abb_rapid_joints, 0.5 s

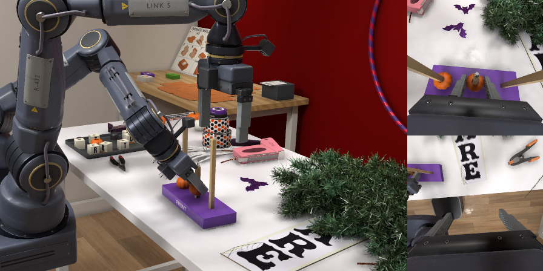R joints -3 1 -36 75 -16 93 -36, 321 -501 302, 0 0 -100, 0 -100 0, 110. L joints -32 68 37 87 -96 68 105, 462 -205 62, 64 -5 -77, -8 -100 0, 40. Torso joints 503. Base. Camera -254 -1316 571, 53 80 -27, 84 -54 3
T_ROB_R: MoveAbsJ [-2.7,1.1,-36.2,74.8,-16.1,92.8,-35.8], vmax, fine, tool0;
T_ROB_R: g_MoveTo 110.0;
T_ROB_L: MoveAbsJ [-32.2,67.7,36.7,87.0,-96.0,68.2,105.0], vmax, fine, tool0;
T_ROB_L: g_MoveTo 40.3;
Set_torso [503.1];
Set_base [0.0,0.0,0.0];

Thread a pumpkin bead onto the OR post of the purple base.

T_ROB_L: MoveAbsJ [-32.2,68.5,36.0,87.6,-97.0,67.4,106.3], vmax, fine, tool0;
T_ROB_L: g_MoveTo 37.6;
